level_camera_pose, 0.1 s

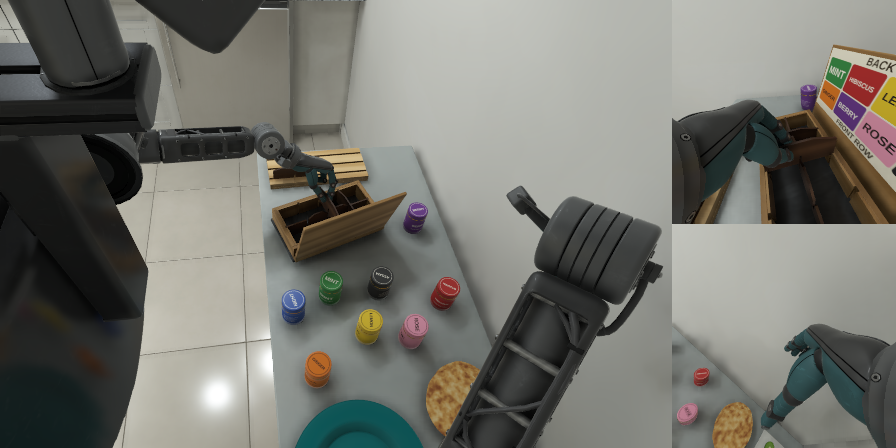R 337 459 274, 4 99 10, 92 -7 39, 96, tips 15 -12 123, 21 106 124, 4 106 125, -13 107 122. L 42 845 748, 28 90 -34, -86 7 -51, 0, tips 16 -40 125, 24 -54 126, 7 -54 125, -10 -43 56. Base. Camera 943, 7 79 61, 100 -8 0
R584615318504599510592493539096t500500500i500500500m500500500r500500500 L511711437528590466414507449000t500500500i500500500m500500500r500500500 B500500500

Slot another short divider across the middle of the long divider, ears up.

L511712437528589465414506449000t504481493i497510496m499508496
